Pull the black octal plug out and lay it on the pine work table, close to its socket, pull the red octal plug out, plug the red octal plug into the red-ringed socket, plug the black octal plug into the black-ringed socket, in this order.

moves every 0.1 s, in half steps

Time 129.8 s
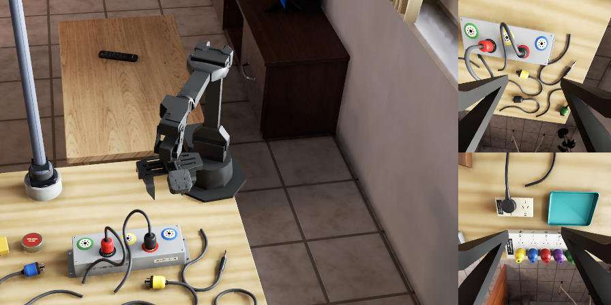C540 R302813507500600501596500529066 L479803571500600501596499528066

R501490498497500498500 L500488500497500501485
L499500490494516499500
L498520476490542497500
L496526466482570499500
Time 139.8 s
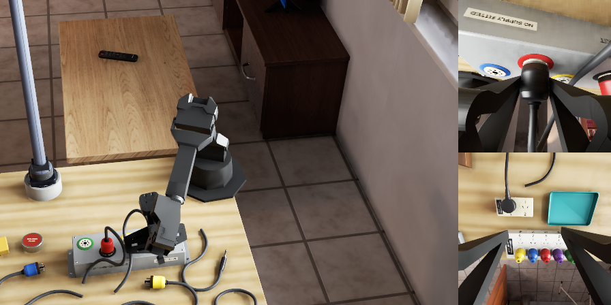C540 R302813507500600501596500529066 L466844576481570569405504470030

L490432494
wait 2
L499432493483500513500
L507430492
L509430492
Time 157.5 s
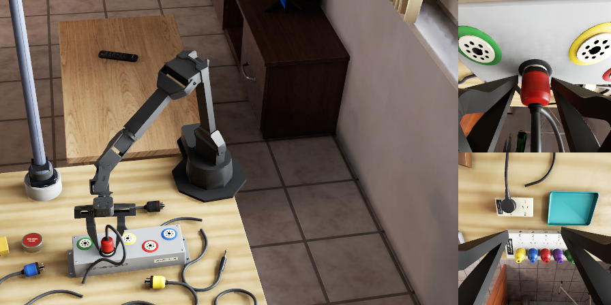C540 R302813507500600501596500529066 L440844565507584446600497509041

hold
hold
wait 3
L492476498496502502500
L483452493491504504500
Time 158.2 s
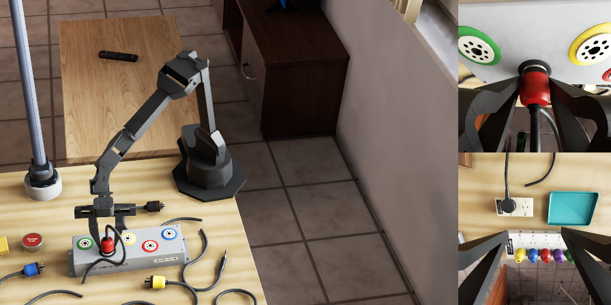C540 R302813507500600501596500529066 L440845565507584446600497509030

L474428490487506506500
L465408485483508509500
L463404484
L467408481
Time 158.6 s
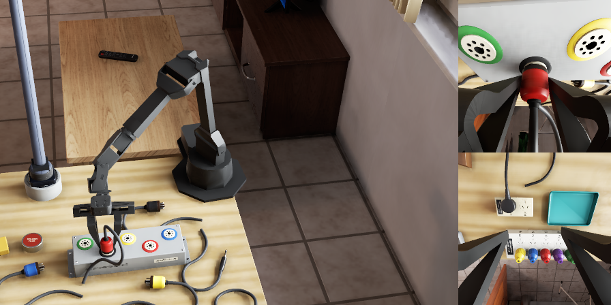C540 R302813507500600501596500529066 L440843565509584447600494508031

L482416478482500520500
L497420473482498524500
L502422471
L499420474
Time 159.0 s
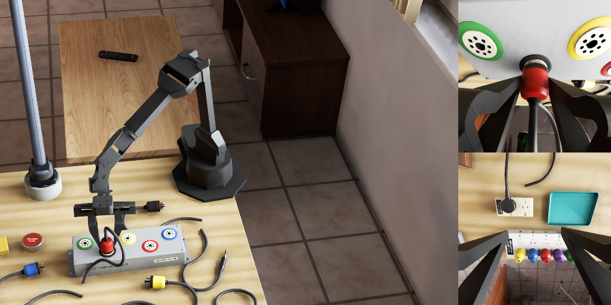C540 R302813507500600501596500529066 L440843565507585447600498509030

L484418479480502514500
L468414484482506508500
L464414486
L468416484
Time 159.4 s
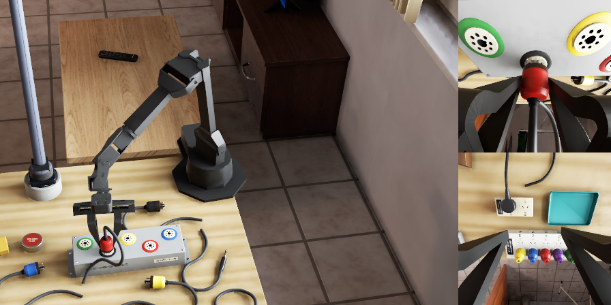C540 R302813507500600501596500529066 L440841564508584446600495508031

L483428481483502518500
L499440481485498522500
L506452485
L502460492493500508500
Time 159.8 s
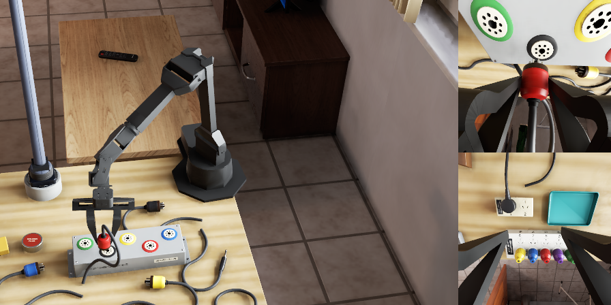C540 R302813507500600501596500529066 L439836562503582443600502509030

L492464498
hold
hold
hold
